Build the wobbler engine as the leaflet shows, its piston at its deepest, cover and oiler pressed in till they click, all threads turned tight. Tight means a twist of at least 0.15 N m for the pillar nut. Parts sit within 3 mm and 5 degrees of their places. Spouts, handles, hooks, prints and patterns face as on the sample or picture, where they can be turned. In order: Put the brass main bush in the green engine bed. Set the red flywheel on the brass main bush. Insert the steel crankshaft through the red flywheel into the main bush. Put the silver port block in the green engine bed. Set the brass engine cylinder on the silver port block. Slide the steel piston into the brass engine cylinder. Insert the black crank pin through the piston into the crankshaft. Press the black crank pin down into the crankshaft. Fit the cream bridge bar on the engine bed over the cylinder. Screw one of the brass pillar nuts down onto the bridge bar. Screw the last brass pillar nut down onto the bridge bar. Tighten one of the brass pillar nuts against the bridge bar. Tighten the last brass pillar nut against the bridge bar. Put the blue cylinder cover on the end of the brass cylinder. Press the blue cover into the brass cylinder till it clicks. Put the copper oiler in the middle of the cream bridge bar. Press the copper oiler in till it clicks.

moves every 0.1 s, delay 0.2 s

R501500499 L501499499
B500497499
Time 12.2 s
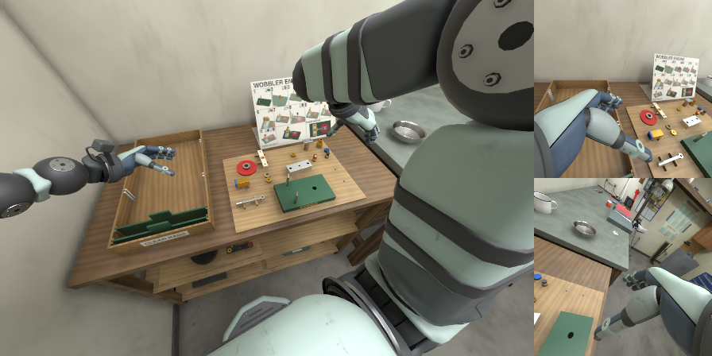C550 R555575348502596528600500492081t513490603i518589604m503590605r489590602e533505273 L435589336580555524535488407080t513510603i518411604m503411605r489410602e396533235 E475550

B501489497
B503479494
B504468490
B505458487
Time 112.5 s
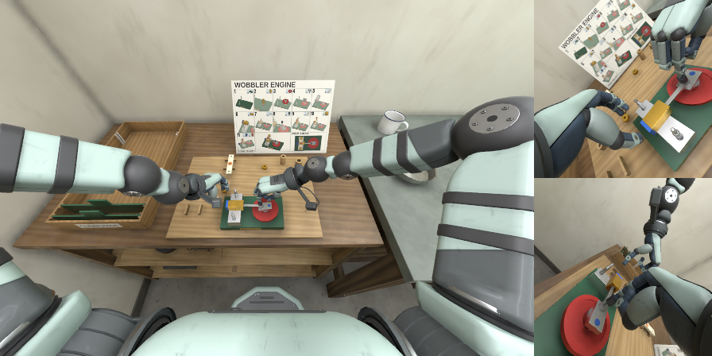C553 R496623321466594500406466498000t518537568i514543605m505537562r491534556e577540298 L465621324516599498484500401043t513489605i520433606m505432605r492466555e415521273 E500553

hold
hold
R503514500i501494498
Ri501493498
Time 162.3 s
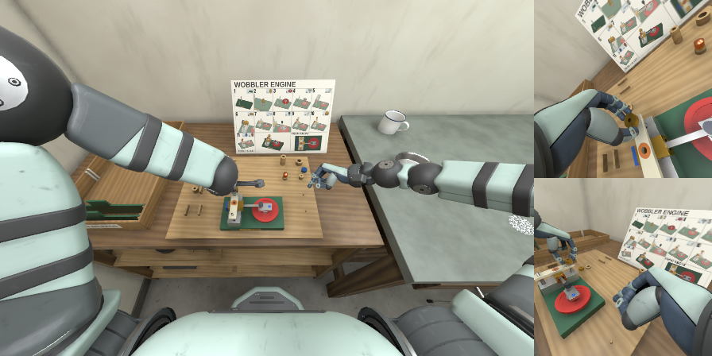C553 R534615329432569475464499593000t518537568i514541605m505537562r491534556e611544271 L473623331504600500540498408020t512477604i520444606m505445605r492466555e451519282 E500553

L498500500501532500500t501493499i499505499m500503499r500500499
L499500500501548500500t501490498i499506499r500500497
L500501499501550500500m500503498e455496493
L501501499501548501500t500491497e459498491
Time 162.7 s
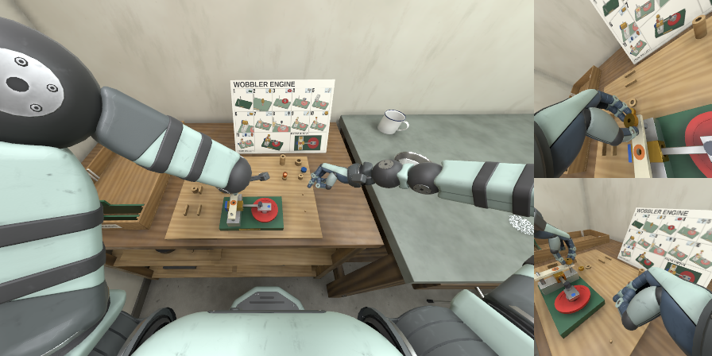C553 R533615329432569475464499593000t518537568i514541605m505537562r491534556e610544271 L473623330504600500540498409019t513477605i520444606m505447605r492466555e450519282 E500553

L502500499501548501500t500491497i499506498m500503498r500500498e461502493
L501500499501548500500t500490497i499507498m500505498r500500498e464507498
L501500499500550499500t500492498i499506498m500504499r500500498
L501500498500554500500i500505499r500500498
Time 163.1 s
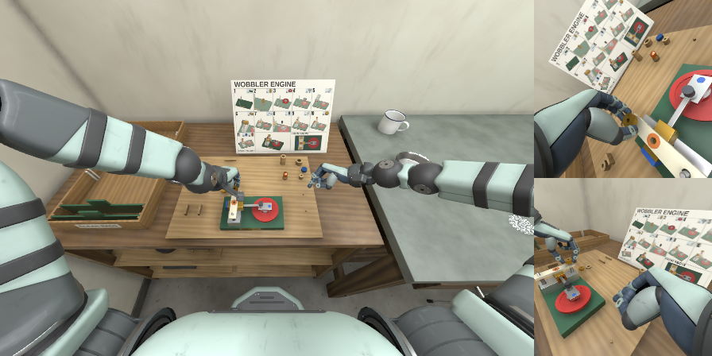C553 R534615329432569475464499593000t518537568i514541605m505537562r491534556e611544271 L474623331502600499471500404017t513475604i520445606m505446604r492466552e433518279 E500553

L501500498501557500500r500500498
L501500498501557500500t500490498r500499498
L500500498500556500500t501489497i499506498m500505498
L500500498500556500500t501487496i499507498r500499499
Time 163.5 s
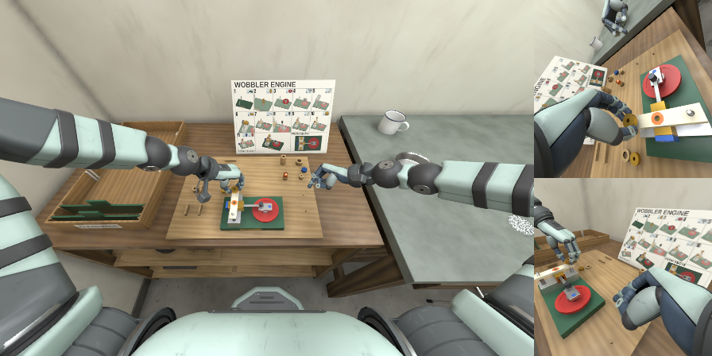C553 R534615329432569475464499593000t518537568i514541605m505537562r491534556e612544271 L474623331500600499412500452017t512476604i520445605m505447605r492466549e421524281 E500553

L500500498500557500500r500499499
L500500497500557500500
L500500497499556500500r500499499
L499500498499556501500
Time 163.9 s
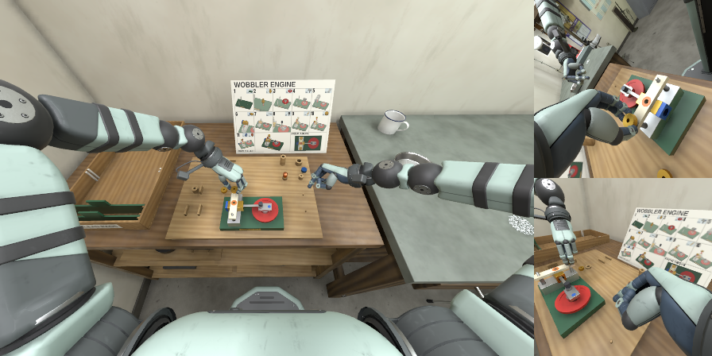C553 R534615329432569475464499593000t518537568i514541605m505537562r491534556e611544271 L474623331499600500406499534016t512475604i520445605m505447605r492465548e427531291 E500553

L499500498500556501500
L499500497500556501500
L499500498500542500500
L498499498499519500500t501490497i499506498
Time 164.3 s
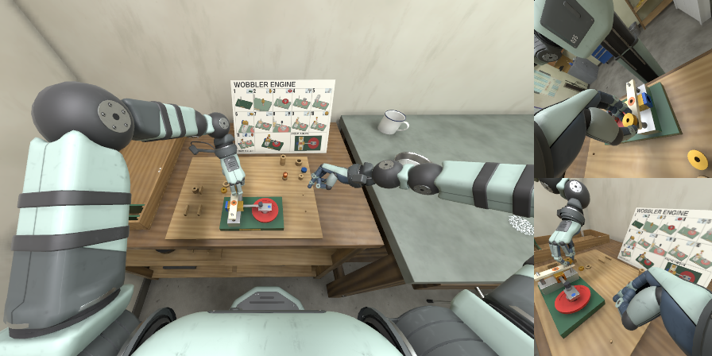C553 R534615329432569475464499593000t518537568i514541605m505537562r491534556e611544271 L474623331499600501462499593016t513475604i520445605m505446605r492464547e445537298 E500553

L498499498500504500500t500488497i498507498
Lt500490497i499506498m500504499
Lt500489497
Lt500495498i500503499m500502499
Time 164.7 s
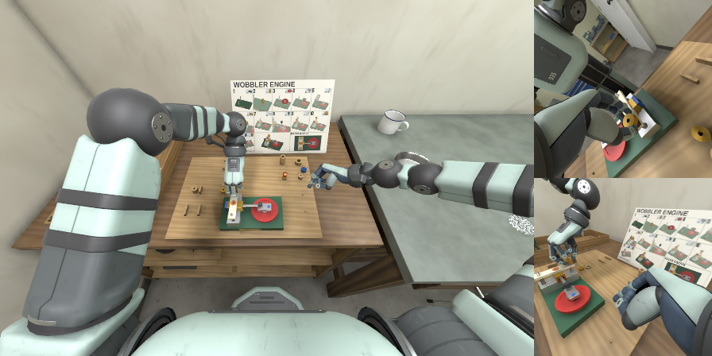C553 R533615329432569475464499593000t518537568i514541605m505537562r491534556e610544271 L474623331499600500500500600016t513475604i520446605m505447604r492464547e455539299 E500553

L498500499t501500500i500499500m500500499
Lm500499500
L498499499500499500500t500501500i500499500
L498499499500485500500t500501500i500499500m500499500
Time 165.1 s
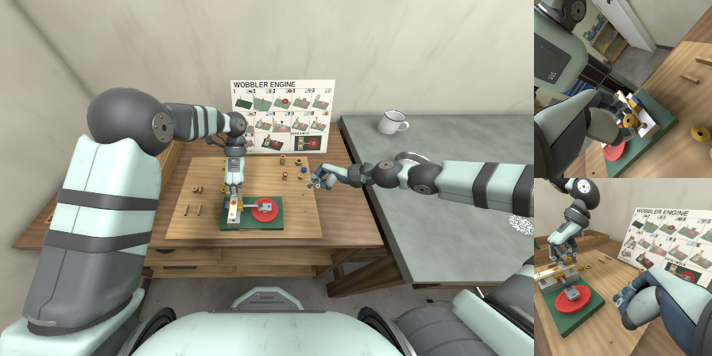C553 R534615329432569475464499593000t518537568i514541605m505537562r491534556e611544271 L474624331498600501499499600018t512476604i521445605m505446604r492464547e456539299 E500553

L498500499500463499500t500502500i500498500m500499500
L498500498501449499500t500503500i500497500m500496500
L498499498501445500500m500497500
L500499498500444500500
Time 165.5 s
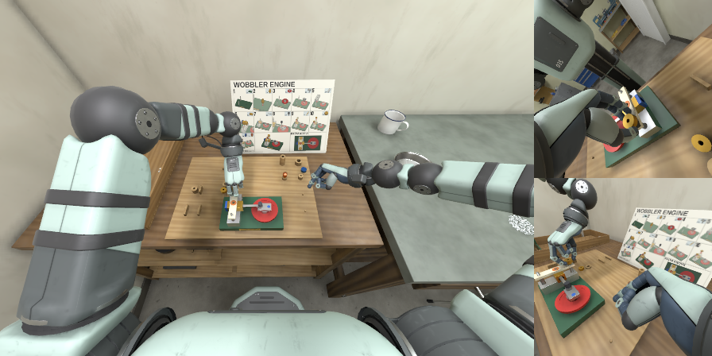C553 R533615329432569475464499593000t518537568i514541605m505537562r491534556e610544271 L474623331498600500483499599021t512478604i521444605m505445605r492464547e448538299 E500553

L501499498500444499500i500499500m500499500r500501503e456488481
L500499499500444499500t500501500m500499500r500501504
L499499499500444500500i499499500r500500505
L499499499500444500500m500499500r500501505
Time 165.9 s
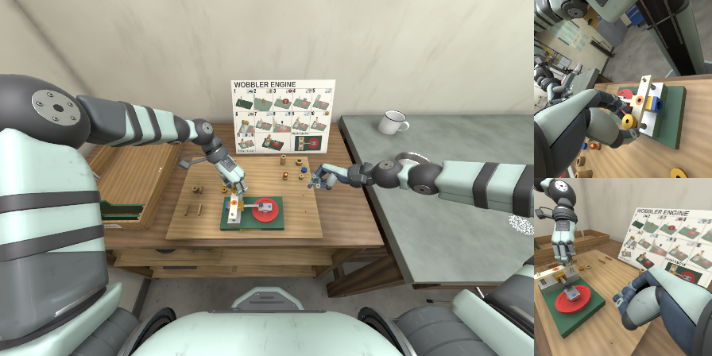C553 R534615329432569475464499593000t518537568i514541605m505537562r491534556e611544271 L474623331499600499411499546026t512480604i521441605m505441605r492464547e430532292 E500553

L500499499500444500500r500501504
L500500499501444500500r500501503
L500500500501444500500
L500499500500446500500e528483494
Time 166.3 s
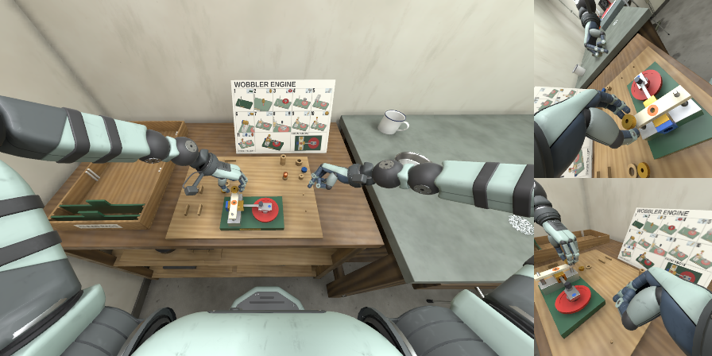C553 R534615329432569475464499593000t518537568i514541605m505537562r491534556e611544271 L474623331500600498406500465028t512481604i520440605m505440605r492466554e420526282 E500553

L500499500500448500500e531489500
L499499500500450500500t500498500i500502500m500502500e529497508
L498498500500450499500t500496500i500505500m500504500e535502513
L498498500500450499500
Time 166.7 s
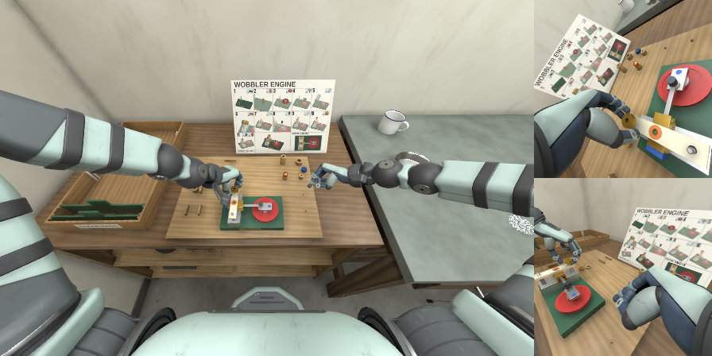C553 R534615329432569475464499593000t518537568i514541605m505537562r491534556e611544271 L474623331501600499460499408028t512481604i520440605m505440605r492466555e429519279 E500553

L498498499500447499500t500497500i500505500m500504500e559501506
L498498498499448499500t500497500i500499500m500504500
L499499498500466499500t501502500i500499500m500504500
L498500499500491500500m500504500
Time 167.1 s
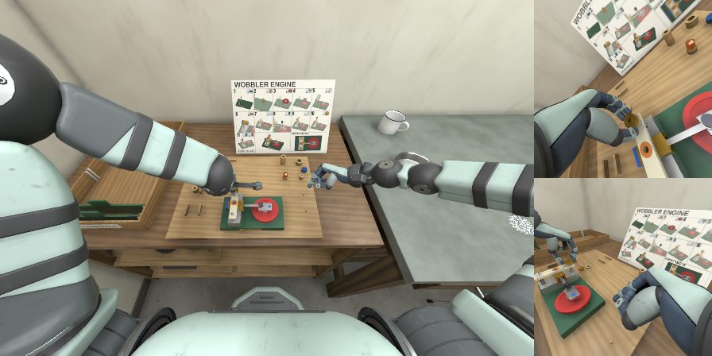C553 R534615329432569475464499593000t518537568i514541605m505537562r491534556e611544271 L474623331504600500532499405021t512478604i520444605m505444605r492466555e448519283 E500553

L498501500500521500500t501498500i500503500m500501500
L499501499501544501500t501492499i500505499m500502499r500500499
L500500499501551501500t501490498i499506498m500502498r500500497e453496494
L501500499501549500500t500493499i499504499e457497491
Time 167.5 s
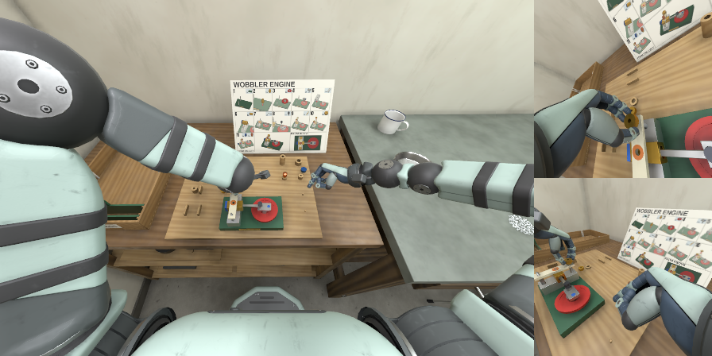C553 R533615329432569475464499593000t518537568i514541605m505537562r491534556e610544271 L473623330504600500553498416021t513479604i520443605m505447605r492466555e451519283 E500553

L502500499501547500500t500493498i499505499m500503499e457502493
L502500499501548500500t500493498i500506499r500500498e462505496
L502500499500549500500r500500498
L502499498500553500500t501492498r500500498
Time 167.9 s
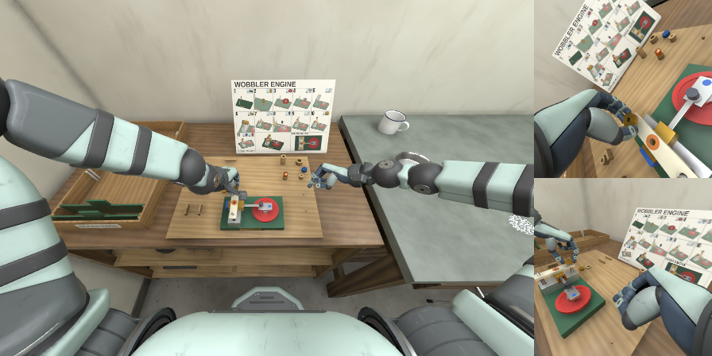C553 R534615329432569475464499593000t518537568i514541605m505537562r491534556e611544271 L474623331502600499477500403017t513475604i520444605m505447604r492466552e434518280 E500553

L502500498500556499500r500500498
L501500497501557499500t502490497i499506498m500504498r500500498
L501499497501557500500t502489497r500499498
L501499497500556500500t502488497i499507498m500505498
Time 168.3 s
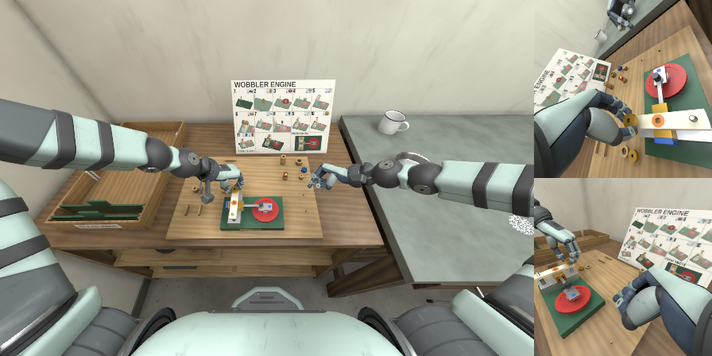C553 R534615329432569475464499593000t518537568i514541605m505537562r491534556e612544271 L474623331501600499417500445017t512476604i520445605m505448605r492466550e420524281 E500553

L501499497500556500500r500499499
L500500497500556501500r500499499
L499500497500556501500t503488497
L499500497500557500500
